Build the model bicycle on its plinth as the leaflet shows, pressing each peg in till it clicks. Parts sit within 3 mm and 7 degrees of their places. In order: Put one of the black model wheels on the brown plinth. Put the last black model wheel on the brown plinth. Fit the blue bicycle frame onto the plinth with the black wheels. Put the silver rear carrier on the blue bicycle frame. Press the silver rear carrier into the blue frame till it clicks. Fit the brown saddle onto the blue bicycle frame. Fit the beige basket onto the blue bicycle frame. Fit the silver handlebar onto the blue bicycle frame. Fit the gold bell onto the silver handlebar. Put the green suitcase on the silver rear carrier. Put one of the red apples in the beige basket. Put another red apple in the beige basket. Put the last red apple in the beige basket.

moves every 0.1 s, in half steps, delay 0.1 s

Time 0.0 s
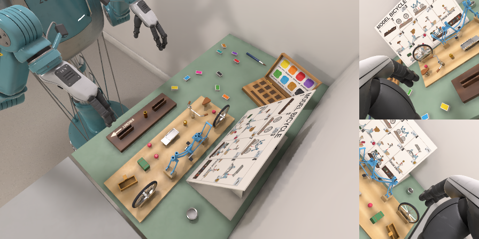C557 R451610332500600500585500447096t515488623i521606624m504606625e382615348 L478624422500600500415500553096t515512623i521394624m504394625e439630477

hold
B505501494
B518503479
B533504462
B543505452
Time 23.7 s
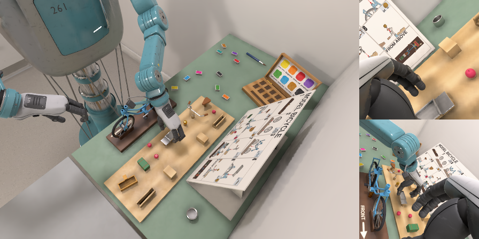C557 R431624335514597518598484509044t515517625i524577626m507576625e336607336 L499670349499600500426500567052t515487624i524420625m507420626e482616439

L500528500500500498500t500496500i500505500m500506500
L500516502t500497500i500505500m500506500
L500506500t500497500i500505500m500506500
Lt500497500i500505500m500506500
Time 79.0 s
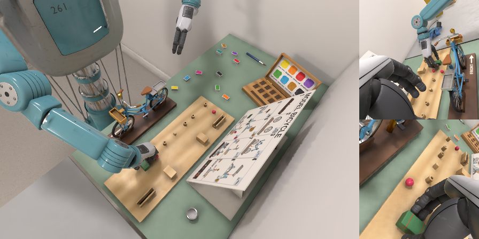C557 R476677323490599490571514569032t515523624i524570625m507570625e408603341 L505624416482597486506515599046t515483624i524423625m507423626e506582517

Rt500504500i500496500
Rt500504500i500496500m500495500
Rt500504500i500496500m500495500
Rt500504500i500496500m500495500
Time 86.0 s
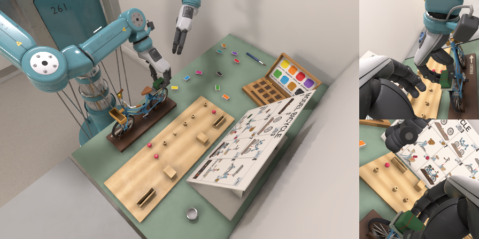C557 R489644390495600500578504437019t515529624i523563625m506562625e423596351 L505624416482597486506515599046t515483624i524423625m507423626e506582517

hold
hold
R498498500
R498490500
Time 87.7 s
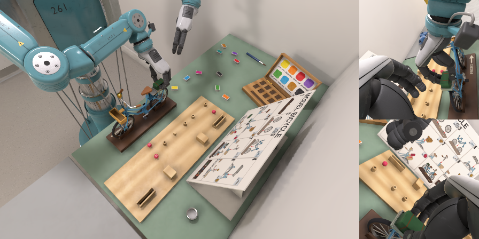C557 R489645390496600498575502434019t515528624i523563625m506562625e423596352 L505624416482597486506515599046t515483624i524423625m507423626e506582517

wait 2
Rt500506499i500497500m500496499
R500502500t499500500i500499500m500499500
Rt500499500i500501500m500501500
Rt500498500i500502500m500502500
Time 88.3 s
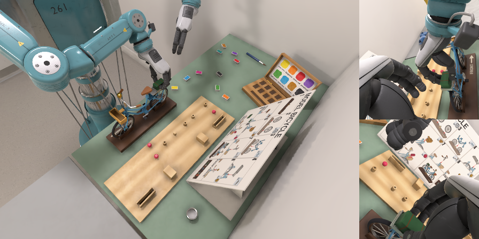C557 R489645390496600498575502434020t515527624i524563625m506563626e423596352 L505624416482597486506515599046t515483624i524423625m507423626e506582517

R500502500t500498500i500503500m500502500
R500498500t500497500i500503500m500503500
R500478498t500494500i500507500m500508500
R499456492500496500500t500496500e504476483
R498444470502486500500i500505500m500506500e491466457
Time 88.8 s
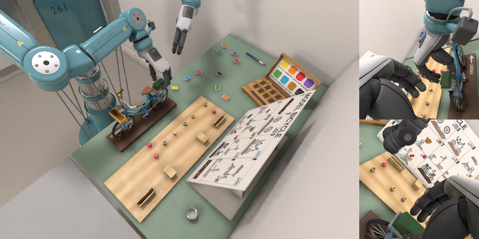C557 R489642389496600498576502435031t515523624i523569625m506569626e423596352 L505624416482597486506515599046t515483624i524423625m507423626e506582517

R495444444504476500500e472464433
R493454428504470500500
R495466424504466500500
R497480426506464499500
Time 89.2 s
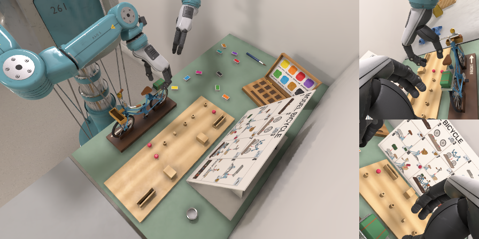C557 R488631378496600500586503450036t514521624i524572625m506573626e418589339 L505624416482597486506515599046t515483624i524423625m507423626e506582517

R495488428506464499500
R496498432506464497500
R496504434504466498500
R494512436504466500500
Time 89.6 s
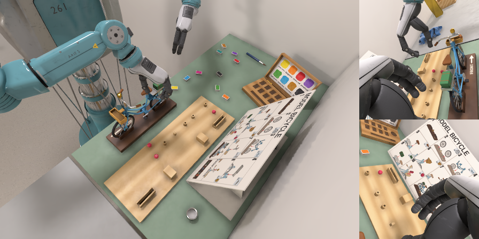C557 R487630363497600503597504474036t514521624i523573625m506573626e406585327 L505624416482597486506515599046t515483624i524423625m507423626e506582517

R495518440506464499500
R493528444506464499500
R494536448504464500500e470496486
R492544455504464498500e479500491
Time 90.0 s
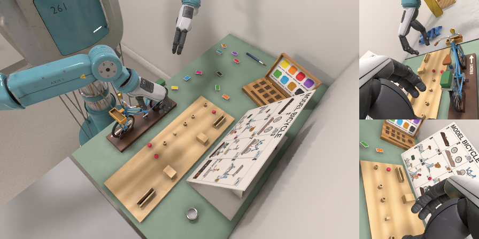C557 R486634350496600506600504501036t514521624i523573625m506573626e396584321 L505624416482597486506515599046t515483624i524423625m507423626e506582517

R493550459504464498500
R492558467504464500500
R491564473506464499500
R490572483506464499500
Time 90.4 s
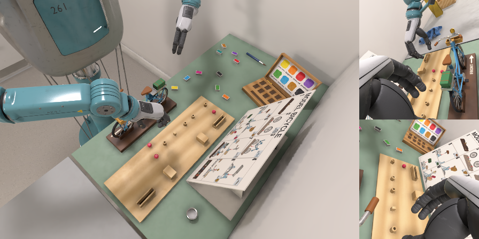C557 R484645342495600508596503527036t514521624i523573625m506573626e393586321 L505624416482597486506515599046t515483624i524423625m507423626e506582517

R491580489504464498500
R489586495502466498500
R488590503502472498500
R491574507502482500500
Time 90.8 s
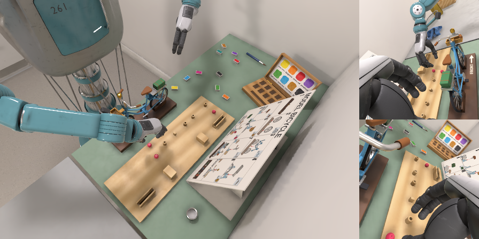C557 R482663340494599510587500550036t514521624i523573625m506573626e397594326 L505624416482597486506515599046t515483624i524423625m507423626e506582517

R493552507
R496526502
R500510500
hold
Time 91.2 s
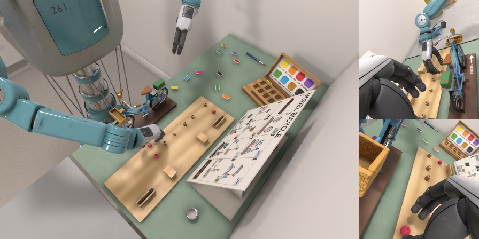C557 R481672342493599511584500554036t514521624i523573625m506573626e400600332 L505624416482597486506515599046t515483624i524423625m507423626e506582517

R500500500
hold
R498506500t501505500i500495500m500494500
R498516500498500500500t501511500i500489500m500488500
R498524502t501511500i500488500m500487500
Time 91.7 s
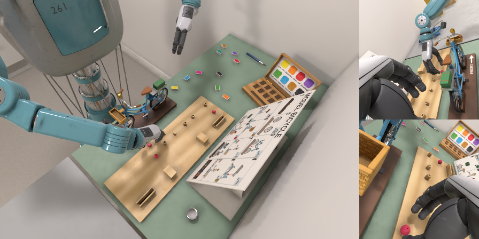C557 R481673341493599510584500554035t515522624i523572625m506572626e400600332 L505624416482597486506515599046t515483624i524423625m507423626e506582517

R498524502t500510500i500492500m500494499
R498518502t500503500i500495500m500495499
Rt500502500
R500504500t500500499m500499500
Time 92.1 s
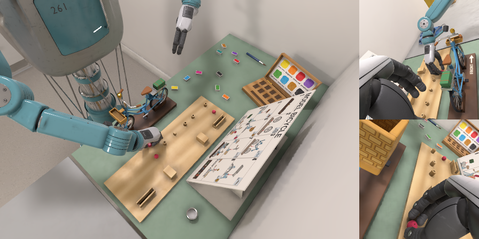C557 R480677342493599510584500554012t515533624i524560625m506561625e401602334 L505624416482597486506515599046t515483624i524423625m507423626e506582517

Rt500504498i500498499m500498499
Rt500503499i500499499m500499499
Rt500504499
Rt500504499i499498499m500498499
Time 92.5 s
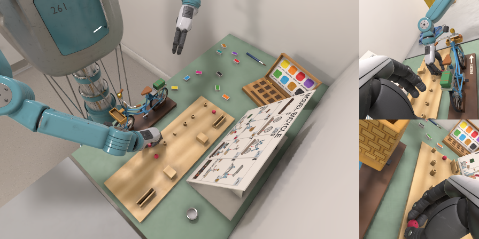C557 R480678342493599509584500554010t516534623i524559625m506559625e401602335 L505624416482597486506515599046t515483624i524423625m507423626e506582517

Rt500505499
hold
hold
R500478500500504500500t500503500i500498500
R500456498500510500500m500498500e474476467
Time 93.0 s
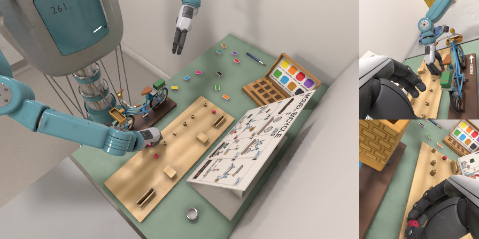C557 R480677342493599510584501554009t516534624i523559625m506559624e401602335 L505624416482597486506515599046t515483624i524423625m507423626e506582517

R498444498500520500500i500499500
R496442500500530500500t500505498i500497499m500497499
R492446503500536500500t500506498m500496499
R490450503500540500500
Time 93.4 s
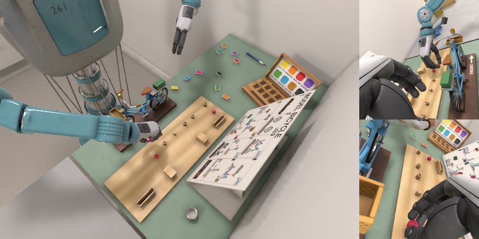C557 R480666342495599510592501539009t515534624i524558625m507559625e394597327 L505624416482597486506515599046t515483624i524423625m507423626e506582517

R491454505502540500500
R491458505502538500500
R489462505502538500500
R487462506500540500500
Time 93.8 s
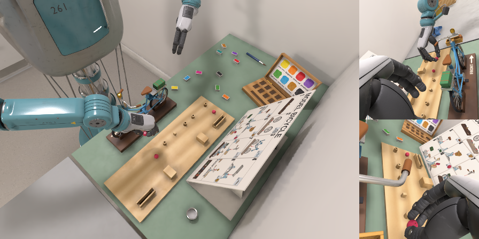C557 R478656343498599511599500512009t515534624i524558625m507559625e386592321 L505624416482597486506515599046t515483624i524423625m507423626e506582517

R485464506500540502500
R484464504500540500500
R485466506500538500500
R483466506500538500500
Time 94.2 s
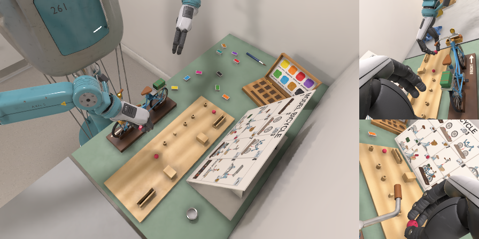C557 R474648344502599511598500483009t515534624i524558625m507559625e381592320 L505624416482597486506515599046t515483624i524423625m507423626e506582517

R479466509500540500500
R475466511500540500500
R471466512500538500500
R467468514500538502500
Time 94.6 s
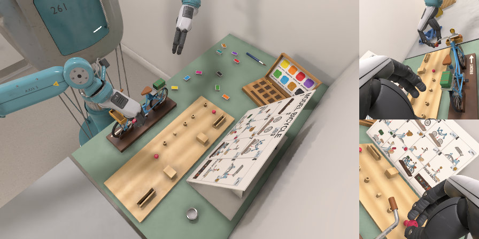C557 R470641346505599510589500455009t515534624i524558625m507559625e379594320 L505624416482597486506515599046t515483624i524423625m507423626e506582517

R460474517500536502500e500502502
R456484520500532502500e496504502
R460504515500520502500e488510503
R469522512500508502500e484514504
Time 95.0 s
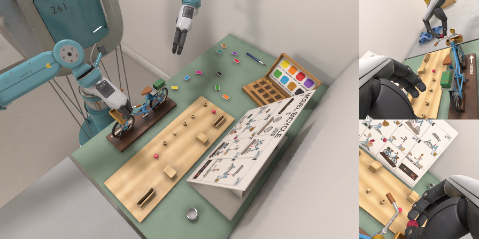C557 R461636349507599509575500434009t515534624i524558625m507559625e378595321 L505624416482597486506515599046t515483624i524423625m507423626e506582517

R485520506
R496506502500500500500
hold
hold
hold
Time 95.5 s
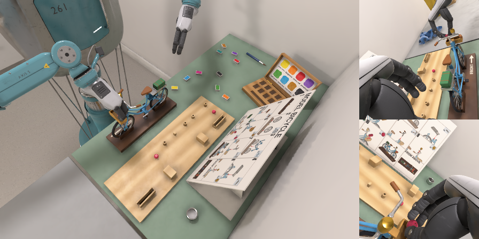C557 R458639350507599508574500433009t515534624i524558625m507559625e376597321 L505624416482597486506515599046t515483624i524423625m507423626e506582517

R502508500t500504499i499498500
R502512498t500503499i500499500
R500514500t500502500
R500514500m500497499
R500510500m500498499
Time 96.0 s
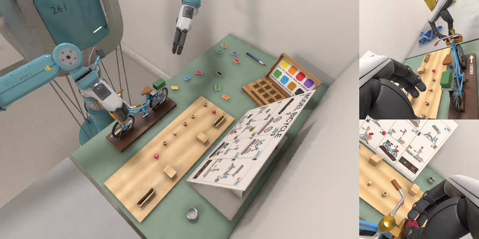C557 R459641350507599508574501433009t515534624i524558625m507559625e375598322 L505624416482597486506515599046t515483624i524423625m507423626e506582517

hold
hold
Rt500502499
R500502498t500501500m500499500
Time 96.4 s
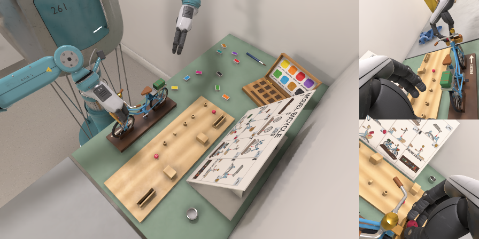C557 R459642350507599508574501433010t515533624i524558625m507558625e375598322 L505624416482597486506515599046t515483624i524423625m507423626e506582517

Rt500499500i500501500m500501500
R500502500t500499500i500502500m500502500
Rt500498500i500503500m500503500
R502498500t500498500i500503500m500504500
